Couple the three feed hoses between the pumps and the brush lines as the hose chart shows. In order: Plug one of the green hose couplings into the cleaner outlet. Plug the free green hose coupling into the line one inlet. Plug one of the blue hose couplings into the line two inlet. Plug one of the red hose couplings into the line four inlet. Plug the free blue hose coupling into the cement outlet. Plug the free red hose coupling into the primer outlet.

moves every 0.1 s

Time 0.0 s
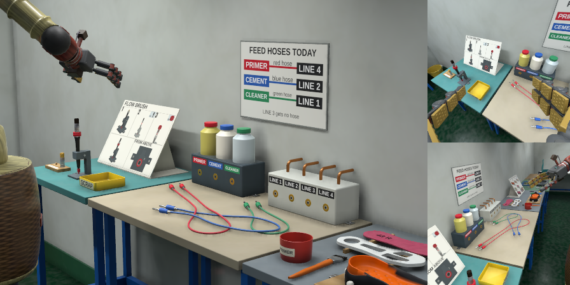C510 R407545799529549582594501466132e303452759

R499499499
B502497500
B507490500
R500498497 B514481500
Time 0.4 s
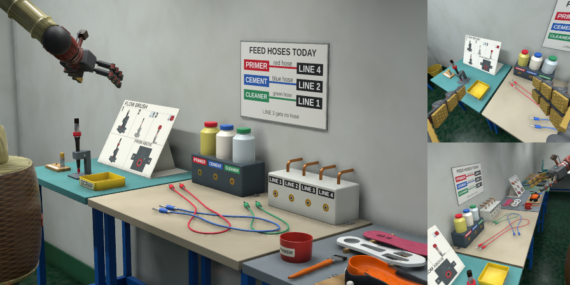C510 R409545798529549582594501466132e305452757

B521471500
B527462499
B532455499
B536450500
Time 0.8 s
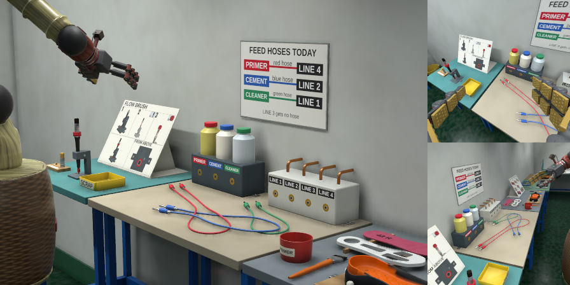C510 R425545783529549582594501466132e318452746

B539446500
B540445499
B539446499
B537448500
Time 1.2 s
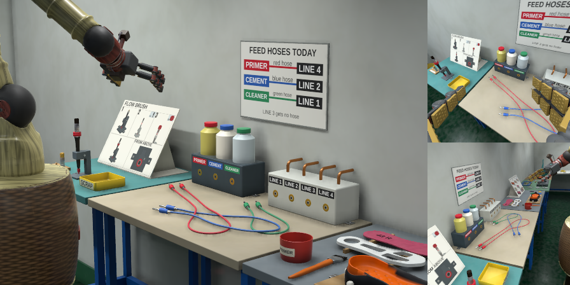C510 R446545765529549582594502466132e339452727

B534452500
B529459499
B523468499
B517477500
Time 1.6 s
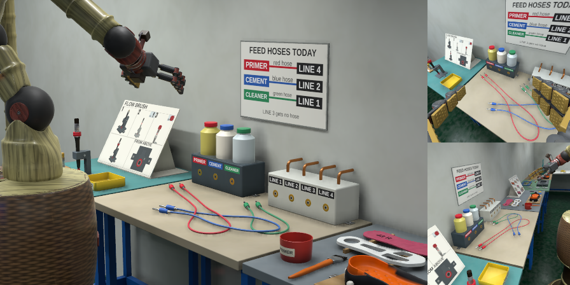C510 R461545751529549582594502466132e354452713

B510486500
hold
hold
hold
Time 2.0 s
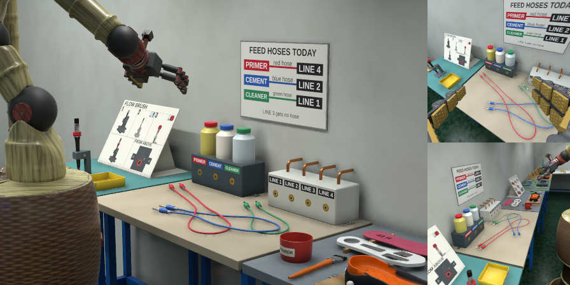C510 R462545750529549582594501466132e357452710

hold
hold
R501499498
hold
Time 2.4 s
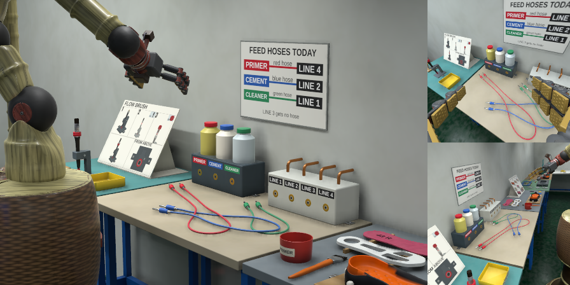C510 R463545750529549582594502466132e358452710

hold
hold
R499502499e501503500
R500508499e501509500
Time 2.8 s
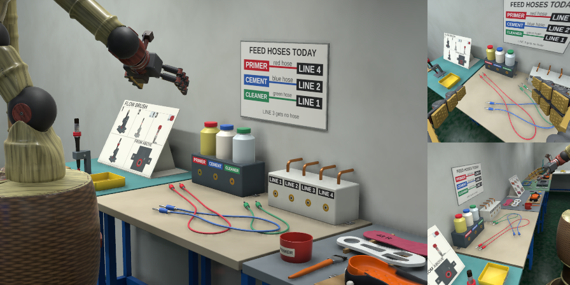C510 R462546750529549582594501466132e358452710

R499515499e501516500
R499520498e502520500
R499525498e504521499
R499525499e504522499
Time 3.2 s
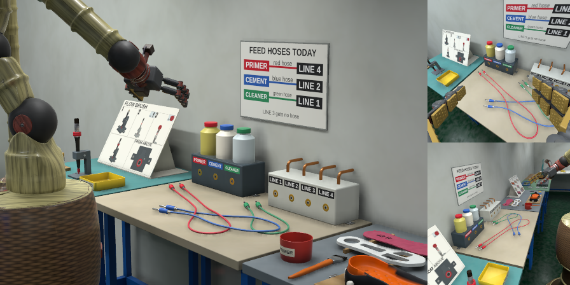C510 R462556750529549582594501466132e359460710

R499522499e501522500
R499519499e499522500
R499519499e500522500
R499519499e500522500
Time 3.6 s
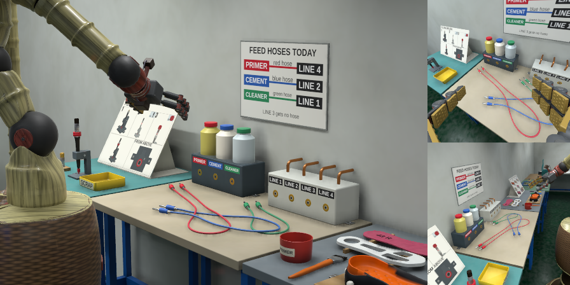C510 R462564750529549582594501466132e359469710

R499521498e501522500
R499520498e500522500
R499519499e500522500
R499519499e500521500
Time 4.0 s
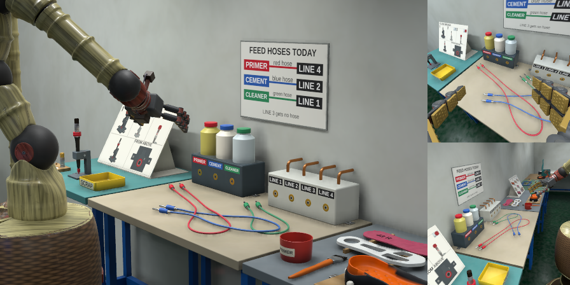C510 R462574750529549582594501466132e359478710

R499519499e500521500
R499517499e499521500
R499512499e496520501
R499505499e497512501
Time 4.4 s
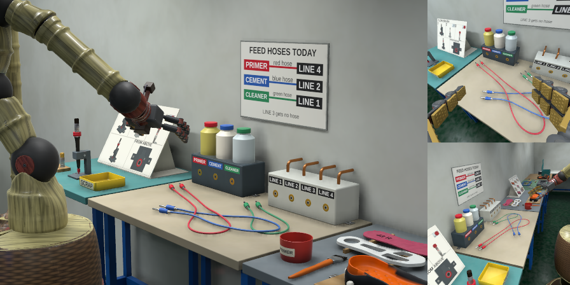C510 R462580750529549582594501466132e358487710

hold
hold
hold
hold
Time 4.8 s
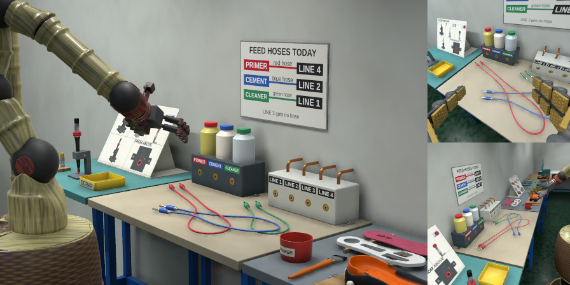C510 R462580750529549582594501466132e358487710

R504499499497495495460
R508499500492490488460
R514500502488484482460
R518501503485479477500
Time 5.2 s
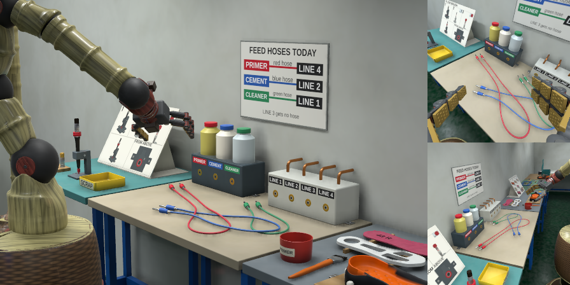C510 R466581751526553581597484479131e361487708

R521501504484476474460
R522502504484476473460
R521502505484475473460
R521504506484474474460
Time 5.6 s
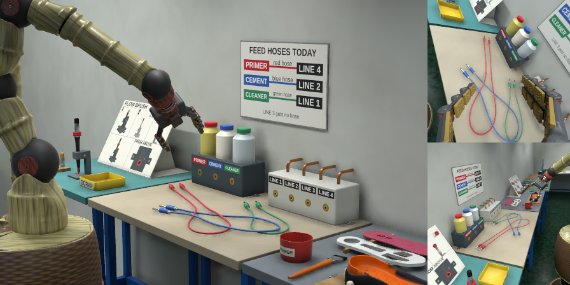C510 R476583754519564575579445527094e371487706

R522505508485473474460
R523506509486473474460
R523508510487472474460
R523509511487472475460
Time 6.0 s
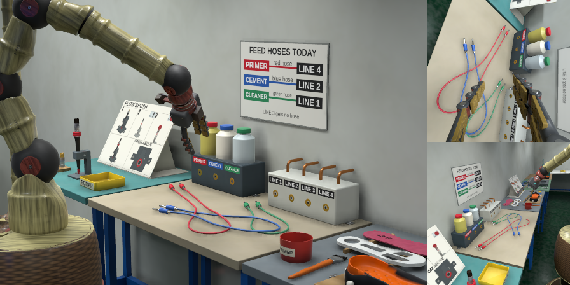C510 R486586758514572568536432564057e382488706

R523511512488471475466
R523512513488471475500
R522514514488470476500
R522516516488470476500
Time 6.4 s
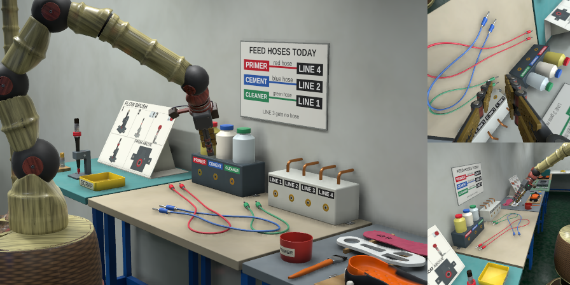C510 R495591764513577562488439578028e393490708

R522518518489469477500
R522519518489469477500
R522522519490468477500
R521523520490468477500
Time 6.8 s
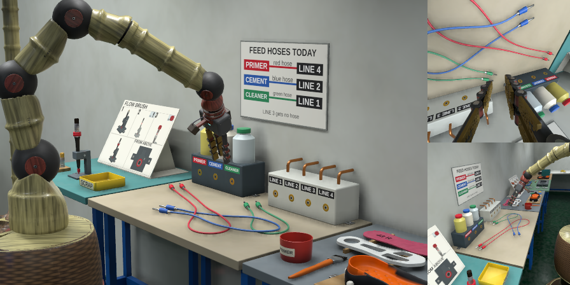C510 R505602773512583555431467564028e406495712

R520526522490468478500
R519527524490467478500
R518530525490467478500
R518531525490467478500
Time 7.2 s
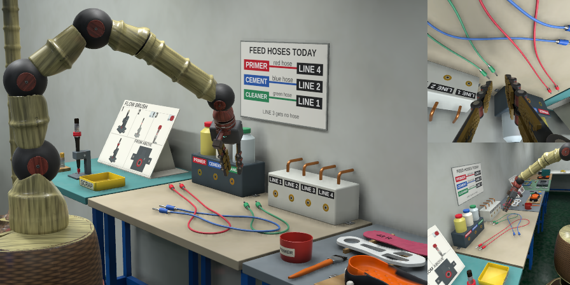C510 R513613782513586549405497531028e417501719

R516531525491469480500
R515530524492471481500
R511524519494477485500
R507516513496483489500
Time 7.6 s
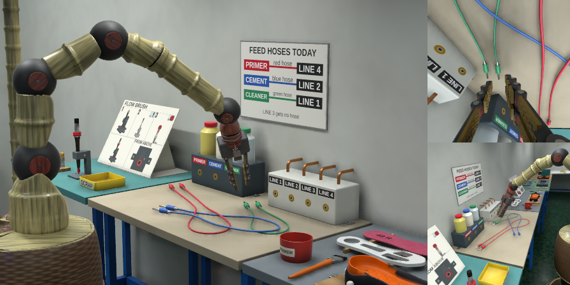C510 R520627793516588544404524485028e426509726

R503507506498491494500
hold
hold
hold
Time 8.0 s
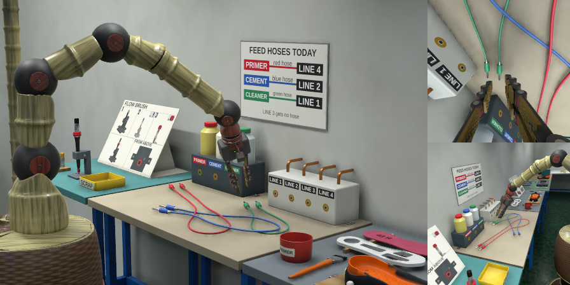C510 R520628794516588544406527480028e427511727

hold
hold
R500498498
R499497497
hold
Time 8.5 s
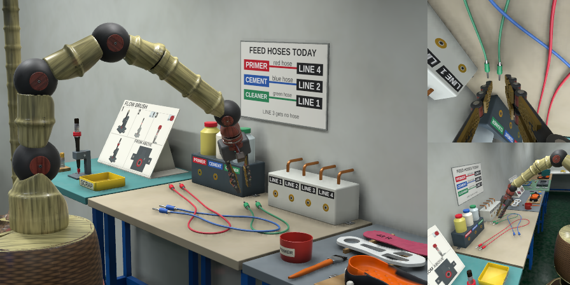C510 R520628794516588544406527480028e427511727

hold
hold
R503506501496501505500
R507515502492503511500
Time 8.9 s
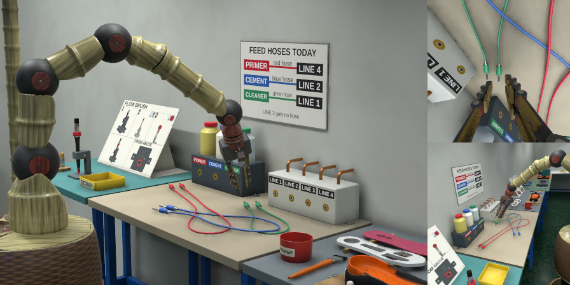C510 R521629794513590541405522480028e429511728

R511524503488504515500
R511526502488504516500
R507523501491503511500
R503518500495502506500
